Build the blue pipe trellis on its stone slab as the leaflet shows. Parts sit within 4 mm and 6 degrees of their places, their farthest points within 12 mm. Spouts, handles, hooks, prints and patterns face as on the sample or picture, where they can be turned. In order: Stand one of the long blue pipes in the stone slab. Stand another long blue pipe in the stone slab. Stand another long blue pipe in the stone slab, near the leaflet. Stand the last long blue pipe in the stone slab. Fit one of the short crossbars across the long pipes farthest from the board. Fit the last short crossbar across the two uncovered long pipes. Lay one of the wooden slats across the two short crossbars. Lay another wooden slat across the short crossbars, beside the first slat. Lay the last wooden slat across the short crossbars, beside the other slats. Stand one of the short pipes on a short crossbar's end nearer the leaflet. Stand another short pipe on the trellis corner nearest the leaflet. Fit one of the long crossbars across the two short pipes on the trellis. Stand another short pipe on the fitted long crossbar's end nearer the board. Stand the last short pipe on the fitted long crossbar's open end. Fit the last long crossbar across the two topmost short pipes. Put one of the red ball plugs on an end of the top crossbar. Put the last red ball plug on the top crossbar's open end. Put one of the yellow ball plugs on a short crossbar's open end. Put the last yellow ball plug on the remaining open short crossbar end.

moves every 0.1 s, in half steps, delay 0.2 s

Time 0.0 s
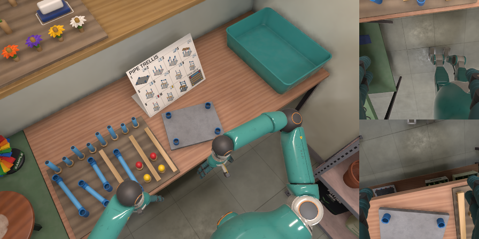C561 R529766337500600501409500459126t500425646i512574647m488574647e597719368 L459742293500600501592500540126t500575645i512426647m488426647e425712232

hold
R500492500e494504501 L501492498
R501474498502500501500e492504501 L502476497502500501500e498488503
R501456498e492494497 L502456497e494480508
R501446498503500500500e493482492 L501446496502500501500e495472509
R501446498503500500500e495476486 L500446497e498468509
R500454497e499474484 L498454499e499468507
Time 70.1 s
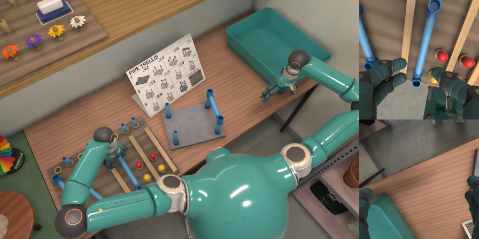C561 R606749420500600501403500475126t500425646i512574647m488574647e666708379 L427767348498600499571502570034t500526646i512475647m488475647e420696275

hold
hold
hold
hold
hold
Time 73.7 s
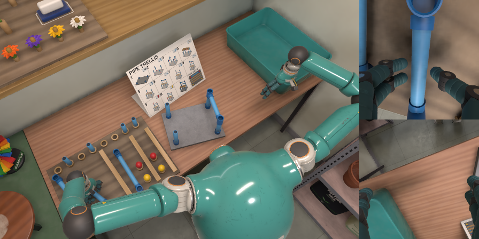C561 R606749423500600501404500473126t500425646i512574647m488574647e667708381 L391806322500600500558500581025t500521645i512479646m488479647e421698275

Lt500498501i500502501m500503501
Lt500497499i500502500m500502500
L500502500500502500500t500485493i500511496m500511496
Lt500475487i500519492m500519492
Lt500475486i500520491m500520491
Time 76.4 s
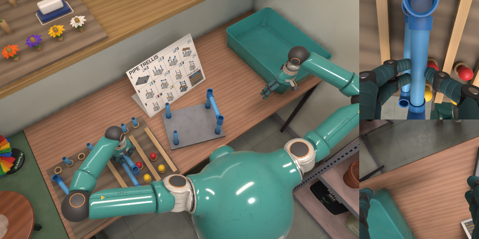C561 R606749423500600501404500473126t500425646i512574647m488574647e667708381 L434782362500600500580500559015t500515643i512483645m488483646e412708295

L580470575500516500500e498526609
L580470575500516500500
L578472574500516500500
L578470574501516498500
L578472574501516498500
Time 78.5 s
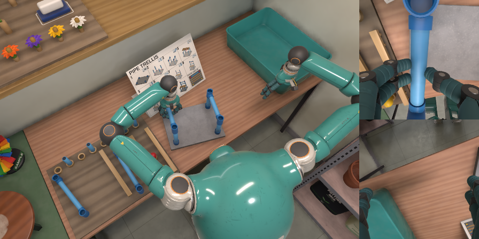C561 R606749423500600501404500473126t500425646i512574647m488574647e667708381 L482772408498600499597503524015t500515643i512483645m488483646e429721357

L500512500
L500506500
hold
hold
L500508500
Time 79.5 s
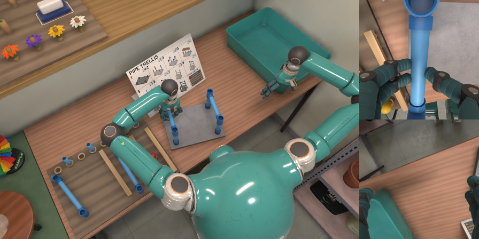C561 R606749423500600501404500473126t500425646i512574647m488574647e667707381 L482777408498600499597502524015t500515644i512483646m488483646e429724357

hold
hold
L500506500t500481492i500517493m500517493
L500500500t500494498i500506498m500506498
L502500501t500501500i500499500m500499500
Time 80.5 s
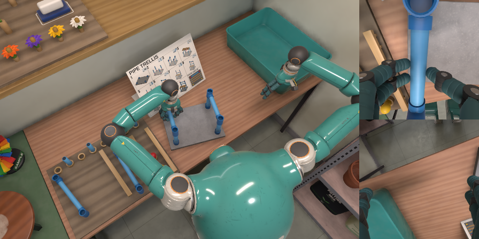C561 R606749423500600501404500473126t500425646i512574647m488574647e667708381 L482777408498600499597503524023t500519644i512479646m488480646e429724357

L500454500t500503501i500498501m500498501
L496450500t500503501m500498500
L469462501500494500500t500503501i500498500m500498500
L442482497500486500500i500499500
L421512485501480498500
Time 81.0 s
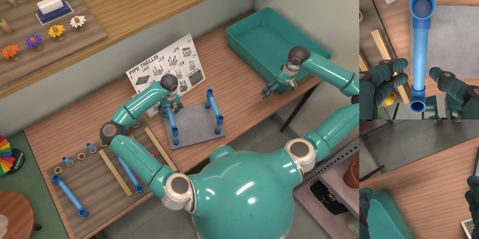C561 R606749423500600501404500473126t500425646i512574647m488574647e667707381 L480767408498600499597503525030t500524645i512476647m488476646e428719356

L416538469501476498500t500501500
L430550445501474498500
L454554423501474498500e457504418
L481560416501476498500e465500423
L500566419500480500500
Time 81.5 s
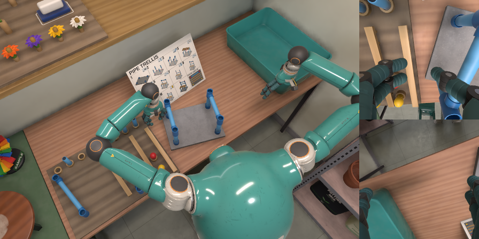C561 R606749423500600501404500473126t500425646i512574647m488574647e667708381 L461776397499600500589501546032t500525645i512476646m488476646e416720337

L504568445500488500500
L503570470498494499500
L501556489
L502538497
L501518498
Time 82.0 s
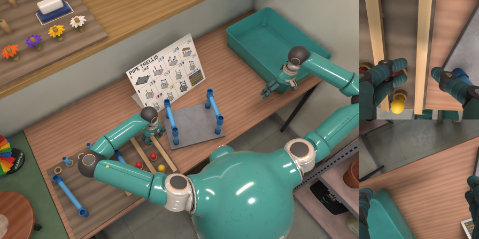C561 R606749423500600501404500473126t500425646i512574647m488574647e667708381 L461793384500600500583500555032t500525645i512476646m488476646e412725328

L500506500
hold
hold
L502518505501498498500
L504536509
L503546506501500498500
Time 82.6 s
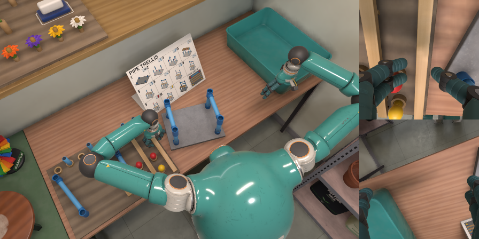C561 R606749423500600501404500473126t500425646i512574647m488574647e667708381 L461796384500600500583500555032t500525645i512476646m488476646e412727329

L501546503
L500538500
L500528500
L500514500
L500504500
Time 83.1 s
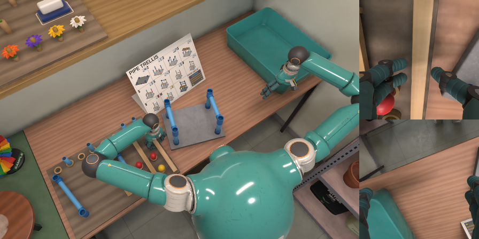C561 R606749423500600501404500473126t500425646i512574647m488574647e667708381 L462807385501600500583499556032t500525645i512476646m488476646e413733330

hold
hold
Lt500496500i500505500m500504500
hold
Lt500496500i500505500m500504500
Lt500496500i500505500m500504500
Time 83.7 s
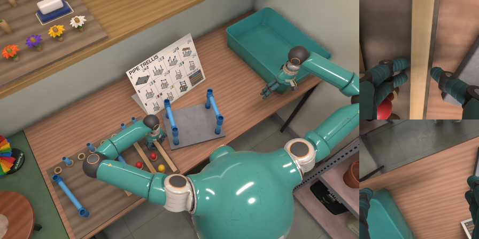C561 R606749423500600501404500473126t500425646i512574647m488574647e667708381 L462808385501600500583499556027t500522645i512479647m488478646e413733330

Lt500496500i500504500m500504500
Lt500496500m500504500
Lt500495498i500504498m500503499
Lt500485493i500513495m500511496
Lt500476488i500520492m500518493
hold
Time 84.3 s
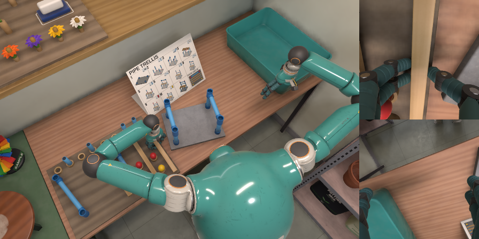C561 R606749423500600501404500473126t500425646i512574647m488574647e667708381 L462808385501600500583499556019t500519645i512483646m488482646e413733330

Lt500477489i500520491m500519492
hold
Li500520492
Lm500518493
hold
L500494500
L500482500
L499470502
L500460500
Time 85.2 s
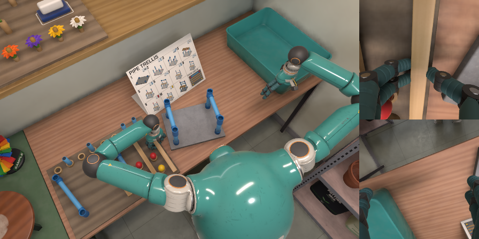C561 R606749423500600501404500473126t500425646i512574647m488574647e667708381 L462807385501600500583499556017t500517644i512483646m488483646e413732330

L502450501500494500500
L502438501500484500500e498464495
L500424500500474500500
L500408500500466500500
L501400503500462500500
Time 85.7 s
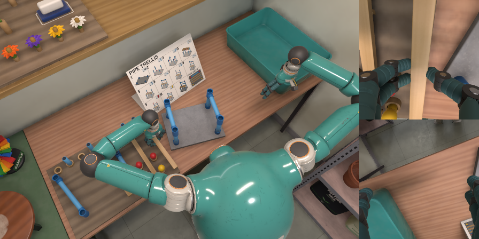C561 R606749423500600501404500473126t500425646i512574647m488574647e667708381 L462794385501600501578499562017t500517644i512484646m488483646e413724329

L503400504500462500500
L508408507498462499500
L516422516498462499500
L531444534499462502500
L549468551499464502500t500478490e530488570
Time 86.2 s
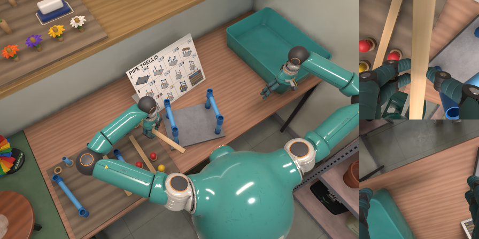C561 R606749423500600501404500473126t500425646i512574647m488574647e667708381 L463768386501600501552499586017t500517644i512484646m488483646e414715330

L562486565500464500500
L568494571502462501500
L570500572502462501500
L572500573500462500500
L570502572500462500500
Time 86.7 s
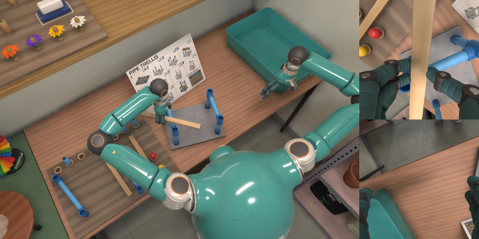C561 R606749423500600501404500473126t500425646i512574647m488574647e667708381 L478761402500600501519499598017t500517644i512484646m488483646e426714352

L568504571502462501500
L560510561502466501500
L543516545503470499500
L527520529503476499500
L518518517502484501500
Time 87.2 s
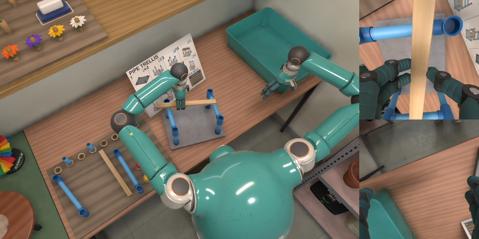C561 R606749423500600501404500473126t500425646i512574647m488574647e667708381 L496763419500600500485500599017t500517644i512484646m488483646e443715369

L510514510502492501500
L503506504501496498500
hold
hold
hold
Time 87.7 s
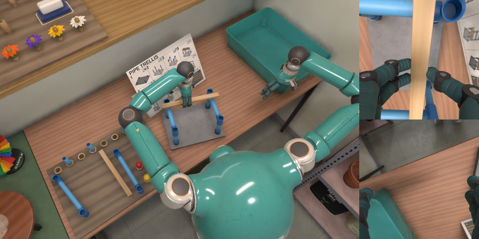C561 R606749423500600501404500473126t500425646i512574647m488574647e667708381 L499767423500600500474500597017t500517644i512484646m488483646e446716371

L501512498496500495500
L501524498491500492500
L501526498492500493500
L501520498
L501516498
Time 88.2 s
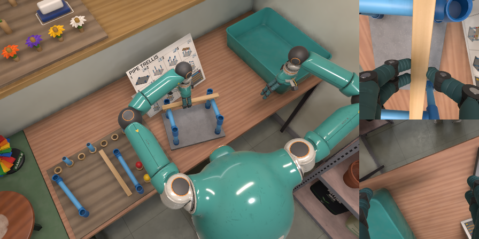C561 R606749423500600501404500473126t500425646i512574647m488574647e667708381 L500770423504600496474505596017t500517644i512484646m488483646e445719371

L500514500
hold
hold
hold
Lt500484494i500515495m500514495
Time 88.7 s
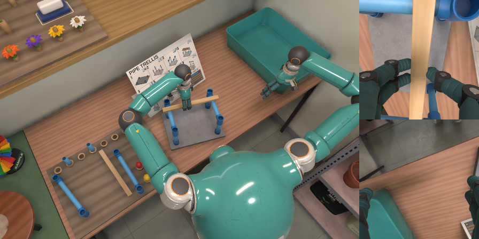C561 R606749423500600501404500473126t500425646i512574647m488574647e667708381 L500773422504600496474505596017t500517644i512484646m488483646e445721371

Lt500494498i500505498m500505498
Lt500501500i500499500m500499500
Lt500502500i500498500m500498500
Lt500503500i500497500m500497500
Lt500504500i500496500m500496500
hold
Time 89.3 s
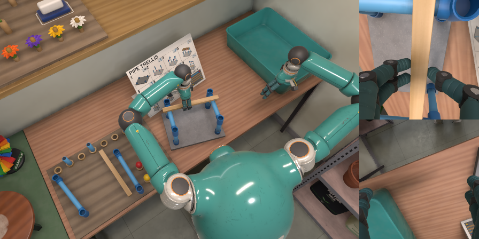C561 R606749423500600501404500473126t500425646i512574647m488574647e667708381 L500773422504600496474505596021t500520645i512481647m488481646e445721371

Li500496500m500497500
Lt500502500m500498500
Lt500502501
Lm500499500
hold
Lt500501500
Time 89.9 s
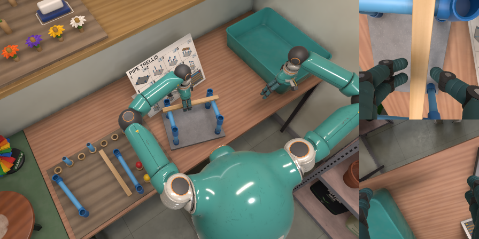C561 R606749423500600501404500473126t500425646i512574647m488574647e667708381 L500773422504600496474505596032t500525645i512476647m488476646e445721371

hold
L500498500
L500488500
L500476500
L500466500
L498460499500502500500
L488462489499512502500
L473472475499522502500
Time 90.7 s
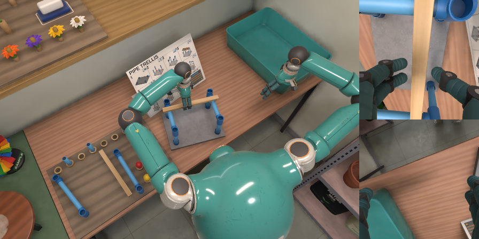C561 R606749423500600501404500473126t500425646i512574647m488574647e667708381 L500767422504600496474505597033t500526645i512476647m488476646e445717371

L449486455500530500500
L432500441500536500500
L423510433500538500500
L418516429500538500500e427500422
L417518428500538500500
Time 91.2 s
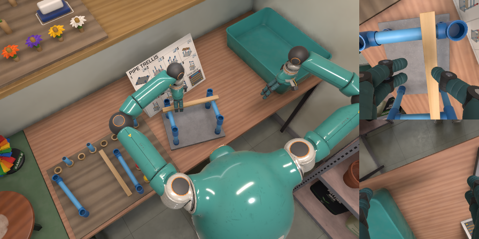C561 R606749423500600501404500473126t500425646i512574647m488574647e667708381 L487763412502600496499504600033t500526645i512476647m488476646e432716359

L417518428500538500500
L418518429500538500500
L419520427500538500500
L418518429500538500500
L418518429502538501500
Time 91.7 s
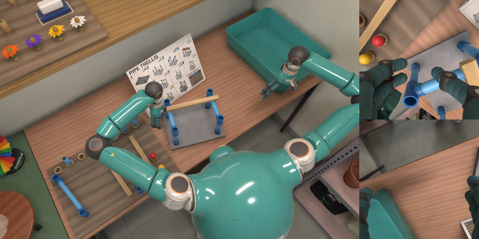C561 R606749423500600501404500473126t500425646i512574647m488574647e667708381 L465768392500600497535502594033t500526645i512476647m488476646e415716334

L421524432503538499500
L430534440501538498500
L449556455500538500500
L469574473500538500500
L486580488500532500500
